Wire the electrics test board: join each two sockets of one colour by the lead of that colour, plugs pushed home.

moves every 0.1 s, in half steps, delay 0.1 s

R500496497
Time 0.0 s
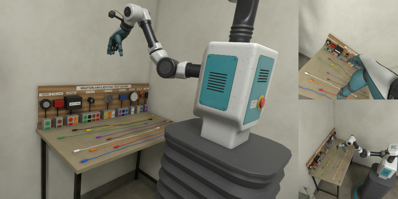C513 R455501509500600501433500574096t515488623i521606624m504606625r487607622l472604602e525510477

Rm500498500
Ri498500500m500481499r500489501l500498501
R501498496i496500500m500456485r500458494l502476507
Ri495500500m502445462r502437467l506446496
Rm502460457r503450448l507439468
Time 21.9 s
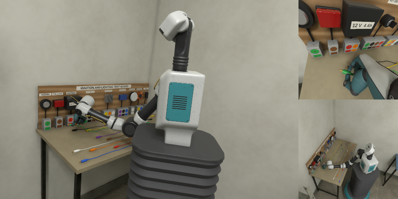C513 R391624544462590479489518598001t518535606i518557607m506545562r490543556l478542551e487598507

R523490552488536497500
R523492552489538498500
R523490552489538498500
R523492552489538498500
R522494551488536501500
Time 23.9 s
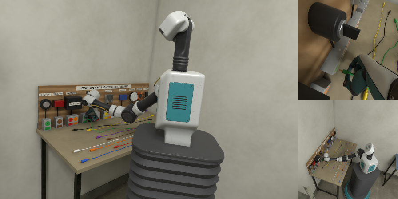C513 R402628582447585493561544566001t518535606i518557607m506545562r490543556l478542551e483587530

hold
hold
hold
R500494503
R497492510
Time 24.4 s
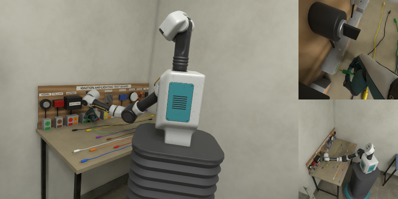C513 R402628582447585493561544566001t518535606i518557607m506545562r490543556l478542551e483587530

R495492511
R495494506
R494494505
R494494505
R497496502
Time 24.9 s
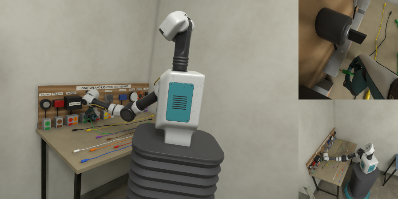C513 R400627584447585493561544566001t518535606i518557607m506545562r490543556l478542551e480584530

hold
Rt502509495i501492496
Rt503511494i502490495
Rt503513493i502489494
R499496498t504520488i504483488m500500501r500500501
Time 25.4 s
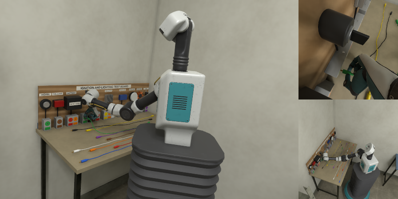C513 R400627585447585493561544566001t518535606i519557607m506545562r490543556l478542551e480584530

R497496500t505526481i506477482
R496496501500502500500t504527480i506476481
R494496502t504528480i506474480
R495494504499502498500m500500499r500500499
R497494502i507474479
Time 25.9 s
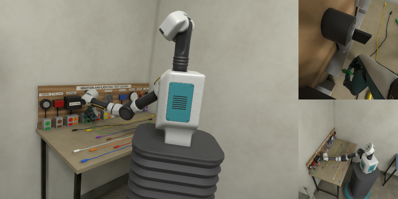C513 R399627585447585494562544565000t518536606i518557608m506545563r490543556l478542551e478583530

R498494501500502500500
hold
hold
R496494505500502500500
R492494506499506498500
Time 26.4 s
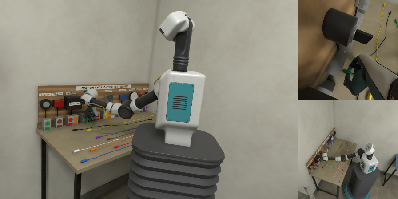C513 R398627585448585494563544564000t518537606i518558608m506545562r490543556l478542551e477582530

R490494507496508498500
R490494507496508498500
R490494510499506498500
R488494511500504500500
hold
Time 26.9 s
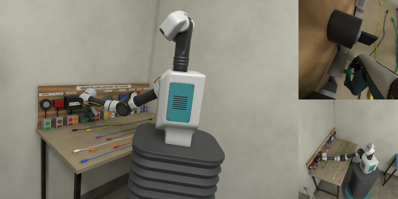C513 R397627586449586495568543560000t516537606i518558608m506545562r490543556l478542551e472576530

R491492509500502500500
hold
hold
R498494504504492505500t505521486i505478485
R506496501506486508500t502508496i502491496
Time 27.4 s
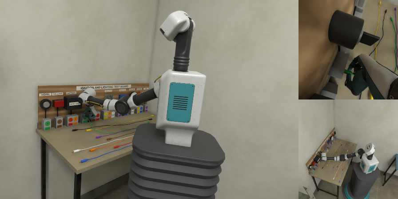C513 R397627586449586495568543559000t515537606i518558608m506545562r490543556l478542551e473577530

R507496500504488505500t500499500i500501500
R506492498501494502500t500497500i500503500
R514484495t500496500i499505500
R530474493499498498500t501494500i499506500m500499505r500498504l500498504
R549462492499496496500t502495500m500499506r500499504l500499503
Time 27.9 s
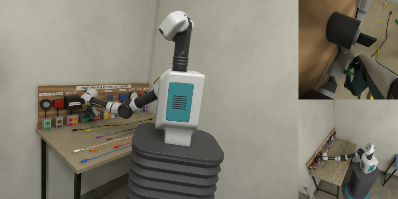C513 R398626586447585494563544564004t515534606i518561608m506545562r490543556l478542551e477582531

R560456491497494492500t502498500m500501507r500498507l501498506
R566458492496494491500i500500499m500500506r500499504l500500503
R557466493494494492500m500500505r500500503l500500503
R536478496m500499504r500500502l500500502
Rm500500502r500500502
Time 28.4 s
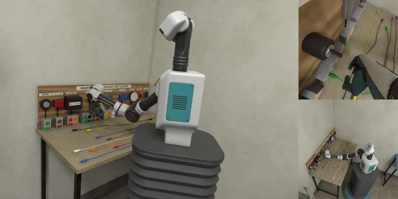C513 R413617584452587489562542566010t517529606i518565607m506544573r490541563l478540557e490588538

Rr500500502
Rr500500502l501500501
Rr500499501
B497500495
R503496498l500499501 B489499482
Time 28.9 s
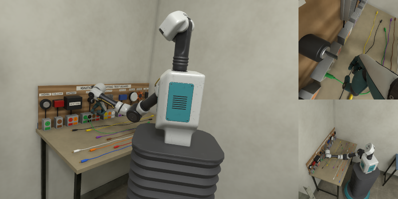C513 R414617584453587489563542566010t517530606i518565607m506544574r490540566l479540559e490588538

B477498464
R510492500500500500500 B467498449
B461498439
B460498437
R497498494 B463498442
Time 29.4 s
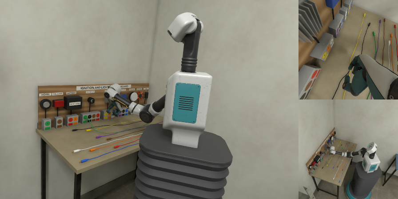C513 R452617602452588496573542554010t517530606i518565607m506544574r490540566l479539560e524588544

B471499455
B483500472
hold
hold
hold
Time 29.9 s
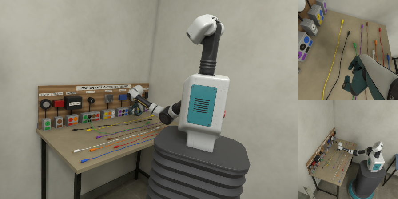C513 R480616609451587502578542546010t517530606i518565607m506544574r490540566l479539560e539588543

hold
hold
hold
hold
hold
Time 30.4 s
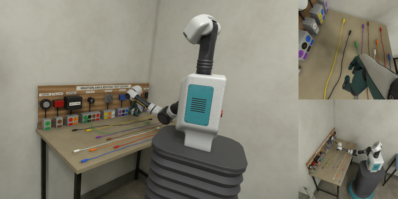C513 R480617609452588502578542546010t517530606i518565607m506544574r490540566l479539560e540588544

hold
hold
R506496502500490497500
R512496507497480495500
R517498511495470491500
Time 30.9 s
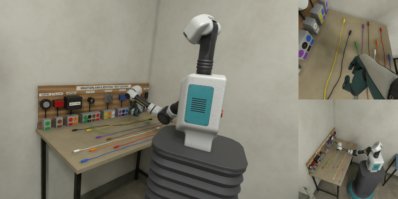C513 R480617610453588499577541549010t517530606i518565607m506544574r490540566l479539560e540587545

R517498514494466488500
R516500512496464486500
R516498512497462488500
R518500512497462488500
R518498512498462486500
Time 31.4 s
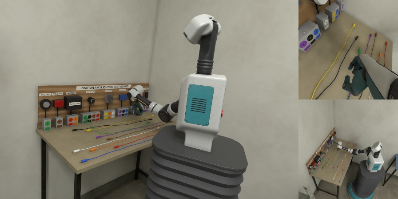C513 R484618613466592482562536569010t517530606i518565607m506544574r490540566l479539560e541584548

R517500511498464486500
R517498511498464486500
R517500511501464486500
R517500511501462486500
R517502511501462486500
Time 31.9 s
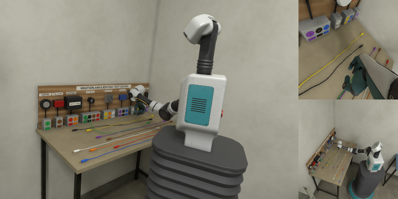C513 R489619616485595473541531586010t517530606i518565607m506544574r490540566l479539560e541583550

R517500511503464487500
R517500508504464485500
R517500508504464485500
R517502508506462487500
R518502509507462488500
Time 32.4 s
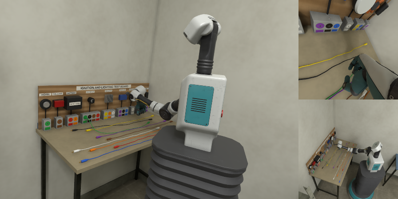C513 R494620619506596473515525596010t517530606i518565607m506544574r490540566l479539560e543583550

R517502508508464486500
R518502509508464486500
R518502506508464486500
R519500508510464487500
R519502508510464487500
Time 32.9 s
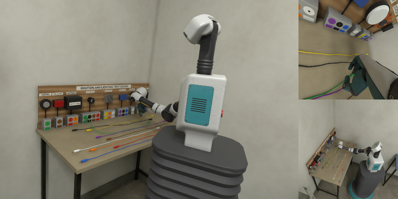C513 R499622622525596485486519597010t517530606i518565607m506544574r490540566l479539560e548586550

R518504506510464490500
R518504506510464490500
R521504506512464489500
R519504508513464490500
R521506506515464491500
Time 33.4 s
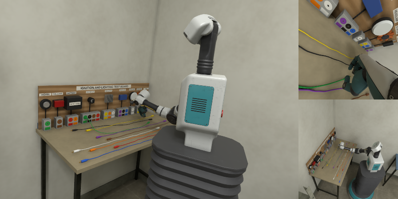C513 R504623626537593504457513589010t517530606i518565607m506544574r490540566l479539560e558589550

R521506506515464491500
R522506507513464493500
R522506507515464494500
R523508506515464494500
R523510506515464494500
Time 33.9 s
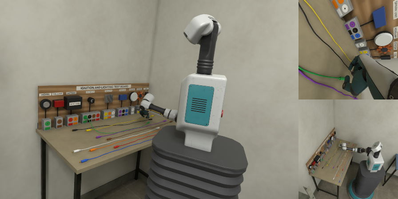C513 R509626629538588528431506572010t517530606i518565607m506544574r490540566l479539560e573589551

R522510507515464497500
R522512507517466498500
R521516506514468498500
R516518505511474499500
R513518503508482499500
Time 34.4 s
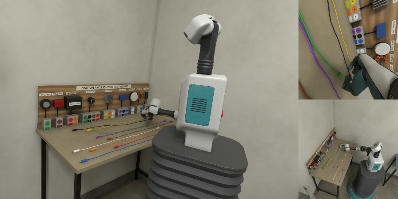C513 R514629632530582548414501551010t517530606i518565607m506544574r490540566l479539560e587586552

R507512501504490501500
hold
hold
hold
R501508498
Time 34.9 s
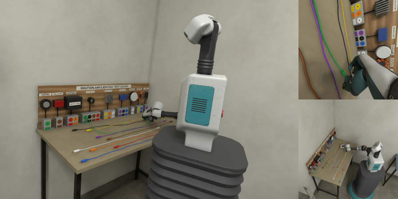C513 R515632633525581553410499543010t517530606i518565607m506544574r490540566l479539560e591584552

R500522500
R500528500
R498522499t500505500i500495500
R501514498
R500506497
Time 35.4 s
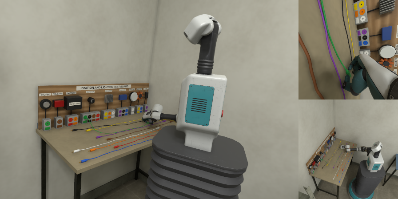C513 R515637633525581554410499543005t517533606i518562607m506544574r490540566l479539560e588588550

R502504497i500495500
R502502497
hold
Rt501500499i500499499
Rt501504497i501496497m500500498r500501498l500501498
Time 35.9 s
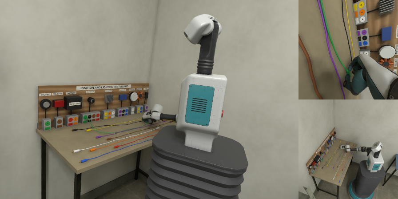C513 R515637633525581554410499543003t517534606i518559607m506544574r490540566l479539560e588588550

Rt501508496i501492496m500500497r500500497l501500497
Rm500500497r500500497l501500497
R497492490500498497500t501508497i501491497m500500497r500500497l501501497
R488478480500494497500t501509496i502491496m500500497r500500497l501500497
R469462465500488497500t501508496i502492496m500500497r500500497l500500498
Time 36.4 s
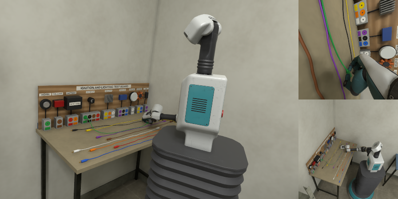C513 R514636631525581554409500542002t517535606i518558607m506544569r490540561l479540555e589588550

R453456447498484496500t501505498i501495498m500500497r500500497l500500498
R440458434497480495500t500504498i500496498m500500497l500500498
R436464429497478495500m500500497r499501498l500501498
R435468428497478495500m500500497
R433470427497478495500m500501498r500501498l500501499
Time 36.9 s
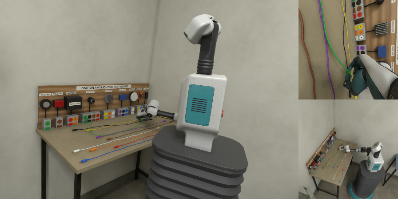C513 R499627616519581556403505526002t517534606i518558608m506544564r490541558l479540552e584592547

R432472428498476493500
R433474429498476493500
R437476432499478494500r499502499l500501499
R446478439498482496500
R459484455498486496500
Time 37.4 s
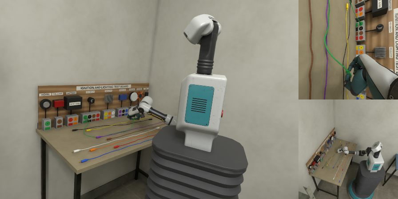C513 R483622599512581558401510507002t517534606i518558608m506545563r490542556l478541551e568600537

R480490477
R496496492500498500500
hold
hold
hold
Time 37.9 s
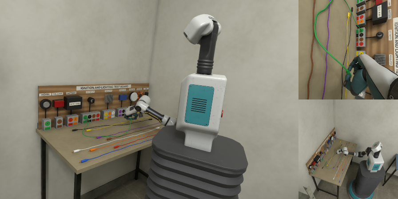C513 R480621597511581558401511503002t517534606i518558608m506545563r490543556l478542551e566601535

B502500503
B510499513
B521498526
B532498539
B539498548
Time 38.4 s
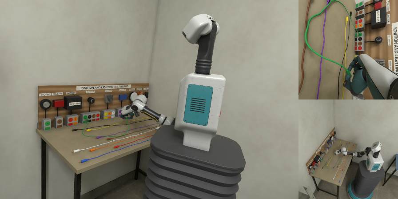C513 R464620594506581558401510497002t517534606i518558608m506545563r490543556l478542551e552601538

B543498555
B544498557
B542498553
B536498546
B528498536
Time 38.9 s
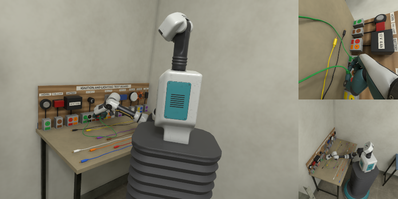C513 R416621581496581558403511478002t517534606i518558608m506545563r490543556l478542551e515601543

B518499524
hold
hold
hold
hold
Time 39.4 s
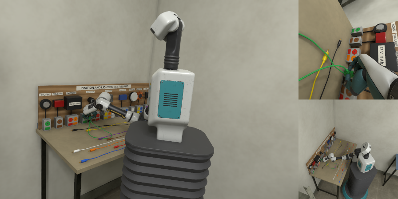C513 R408620576493581558404511474002t517534606i518558608m506545563r490543556l478542551e508601543

hold
hold
Rt501503499
hold
hold
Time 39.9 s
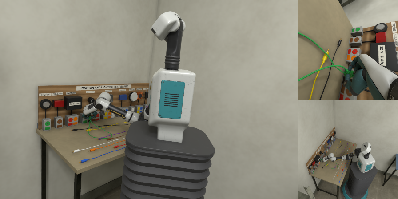C513 R407621576493581558404511474002t518534606i518558608m506545563r490543556l478542551e507601543

R498496494
R481496479499492503500
R461494457499484503500
R442494436499478503500
R429496425499476503500
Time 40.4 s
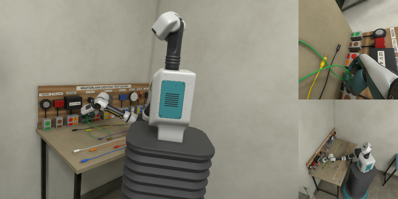C513 R400621569487581557407509465002t518534606i518558608m506545563r490543556l478542551e501603536

R421500420499472503500
R421500423500472500500
R415498429497476499500
R411496437493478500500t500505498i501495497
R411502437491476504500t500506498i501494497m500500499
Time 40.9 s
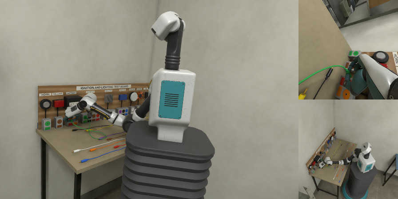C513 R378621550475582551417508445002t518534606i518558607m506545563r490543556l478542551e482599521

R417508435491472508500t500507497i501493496
R424510435492472510500t501508497i502492496
R433508441497476509500t501509496i502491495
R449512460497482507500t501510495i502490494
R465516480498490504500
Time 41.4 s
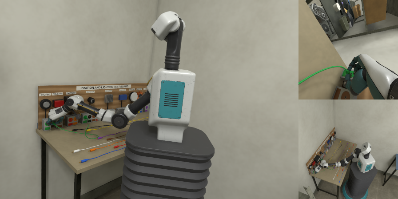C513 R358625536460583540430501428002t517535606i519558608m506545562r490543556l478542551e468591514

R482510495
R496502498500498500500t501508496i502491495
Rt500505498i501494497
Rt501504498i501495497
Rt500504498
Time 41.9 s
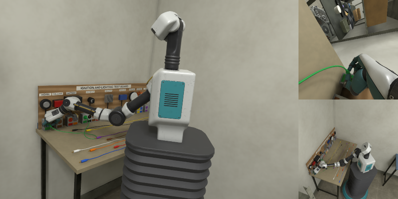C513 R356627535459583538432500427002t517534606i518558608m506545562r490543556l478542551e466589514

R500496500
R498496504
R496496505
R495496506
R495494506
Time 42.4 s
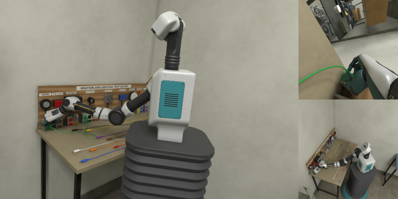C513 R355627536459583538432500427002t517534606i519558607m506545562r490543556l478542551e465587515

R495494506
R495496503
hold
hold
hold
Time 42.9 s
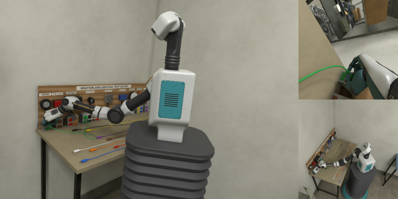C513 R354627537459583538432500427002t517534606i519558607m506545562r490543556l478542551e464586516

R501494502502500503500t501508497i501493497m500500501r500500501l500500501
R501494504503498505500t501512494i502489494
R497494507503494505500t502515492i503486492
R496492508502490503500t502517491i504484490r500500499l501500500
Rt502519489i504482488
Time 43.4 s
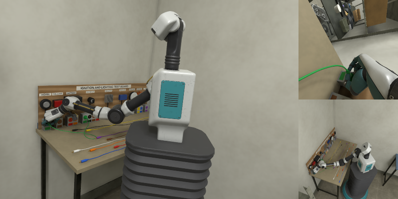C513 R353626538456581538434500424002t518535606i518558608m506545563r490543557l478542552e464586517

Rt502521487i505480486m500500499l500500499
Rt502523485i505478484r500501499
hold
hold
R498496504502494499500
R496496508502488499500
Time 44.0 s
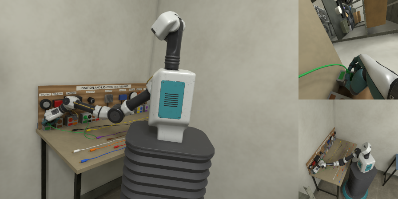C513 R353626539455581538436500423001t519535607i519558608m506545562r490543556l478542551e464585517

R492496510501486502500
R492496513501488502500
R490494514501490502500
R492494513500492500500
hold
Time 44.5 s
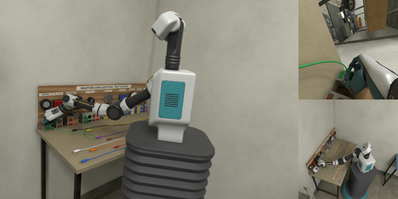C513 R351626539451581533444500417001t522536606i519558607m506545562r490543556l478542551e461581520

R495494511
hold
Rt497522485
hold
R497494507503508501500t498512493i502488493
R502494499503524501500t501500500i500499500
R504494495501528502500t500498500i500502500
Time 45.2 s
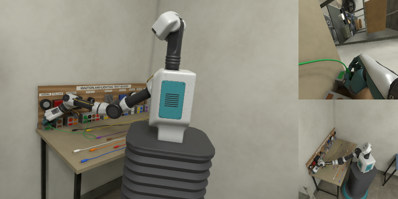C513 R351626540452581534442500418001t522536606i519558607m506545562r490543556l478542551e462582519

Rt501496501i500504500
R504496495t500496500i500504500
hold
Rt498498499i499502500m500499504r500498504l501499503
Rt497499499m500499506
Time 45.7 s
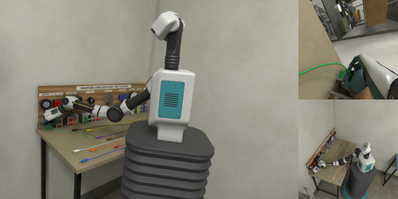C513 R352626540455581539434500425008t522531607i518563607m506545563r490543556l478542551e463584517

Rt496499500m500500507r500498507l501498506
Rm500500506r500500504l500499503
R502496496m500500505r500500504l500500503
Ri500501500m500500502l500500502
Rm500500502r500500502
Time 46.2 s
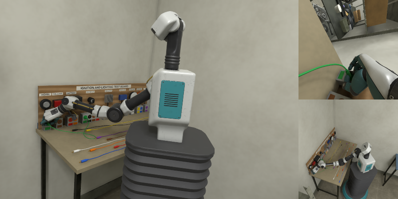C513 R352626539455581539434500425009t518530606i518564607m506544572r490541563l478540557e463585517

R503496498m500500502r500500502
Rl501500501
R505494497r500499501
R519488485502502499500l501500501
R535480474502504496500
R546476478498514494500
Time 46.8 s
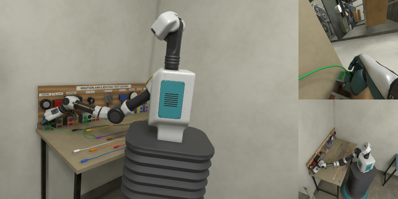C513 R355625536457581540433501425010t518530607i518565607m507544574r490540566l479539559e466588515

R545474496492526491500
R541488511486532490500
R537500518484534491500
R537510523486536493500
R540508523487536495500
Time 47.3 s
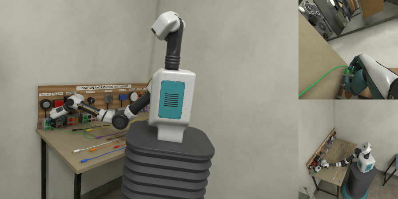C513 R366624539473588540416499446010t518530607i518565607m507544574r490540566l479539559e472594514

R543504521486536497500
R545498520483536500500
R545492520481536501500
R545486520481534501500
R545486516479532502500
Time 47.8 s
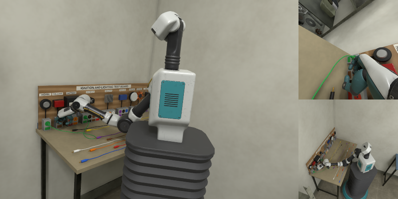C513 R376624544485593533404494472010t518530607i518565607m507544574r490540566l479539559e479599516

R543486514477532501500
R541490513476532500500
R535492512474530498500
R532494512474528498500
R532494512473528499500
